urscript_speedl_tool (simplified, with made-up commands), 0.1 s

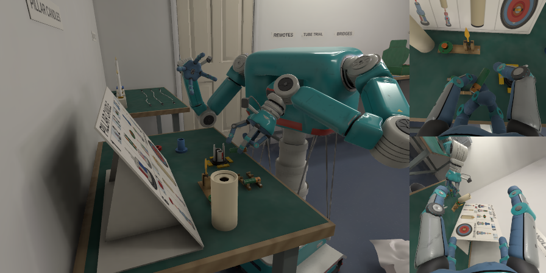R -32 100 964, 25 7 -97, -91 -31 -26, 126, tips 0 -73 123, 72 0 123, 0 72 123, -72 0 123. L 98 284 666, -63 74 -23, -74 -48 47, 14, tips 0 44 123, 11 0 124, 0 17 79, -11 0 124. Camera 366, -1 34 94, 100 3 0

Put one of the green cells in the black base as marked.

right: speedl(in_tool([0.000, 0.000, 0.000, 0.00, 0.00, 0.00]), a=5)
right: rq_move(0)
right: set_thumb([0.000, 0.000, 0.000])
right: set_index([0.000, 0.000, 0.000])
right: set_middle([0.000, 0.000, 0.000])
right: set_ring([0.000, 0.000, 0.000])
left: speedl(in_tool([-0.004, 0.072, -0.012, -0.10, 0.07, 1.75]), a=5)
left: rq_move(227)
left: set_thumb([0.000, 0.000, 0.000])
left: set_index([0.000, 0.000, 0.000])
left: set_middle([0.000, 0.000, 0.000])
left: set_ring([0.000, 0.000, 0.000])
